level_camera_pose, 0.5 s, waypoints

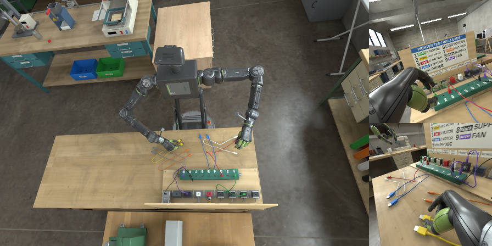R -264 1449 537, 58 74 34, 51 0 -86, 11, tips 15 29 124, 15 65 125, 6 44 74, -10 40 66, -21 39 59. L 159 1264 439, -46 78 -41, 2 48 88, 24, tips 15 -27 124, 24 -67 125, 6 -66 125, -10 -40 66, -21 -39 59. Base. Camera 1492, -13 89 44, 99 15 0
R434862384558574534551500414011t500500500i500500500m500500500r500500500l500500500 L540816360454578459502548588024t500500500i500500500m500500500r500500500l500500500 B500500500

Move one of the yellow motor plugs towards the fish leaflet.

R436870384558574534550500413011m500500499 L540816360454579459502548588025t499501501i501499500
